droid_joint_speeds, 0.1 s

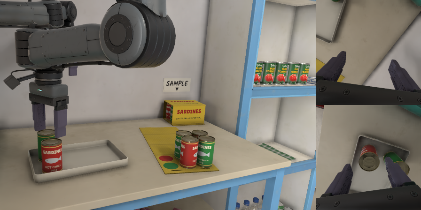R joints 1 9 -99 98 54 -89 34, 47 67 129, 0 0 -100, -20 98 0, 72. L joints -33 2 7 135 24 -103 -29, 229 318 251, 0 0 -100, 0 100 0, 94. Torso joints 710. Base. Camera -255 -583 361, 73 65 -22, 68 -73 6

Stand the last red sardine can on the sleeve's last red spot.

[-0.50, -0.04, 0.58, -0.41, -0.31, 0.53, -0.25, 0.23, -0.01, 0.00, 0.00, 0.00, 0.00, 0.00, 0.00, 0.00, 0.001, 0.000, 0.000, 0.00]
